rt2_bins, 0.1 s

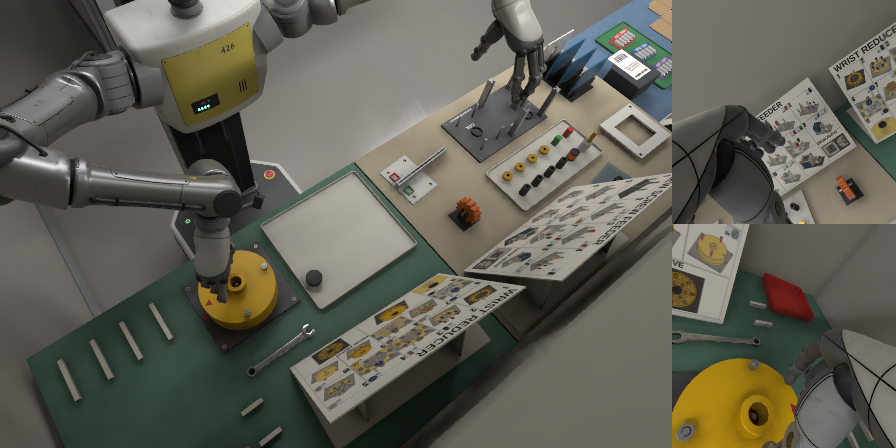R 529 -230 119, -1 0 -100, 76 -65 0, 43, tips 12 9 133, 16 90 131, 7 47 80, -11 43 71. L 591 382 405, 0 0 -100, -100 0 0, 104, tips 9 10 133, 25 -112 135, 7 -113 135, -11 -113 131. Base. Camera 915 -279 1025, -35 31 -88, 60 80 4

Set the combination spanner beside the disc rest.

0 140 130 128 129 128 140 177 129 131 125 128 126 127 128 128 128 128 128 128 128 128 128 128 128 128 0 128 128 128 128 128 128 128 128 128 128 128 128 128 128 128
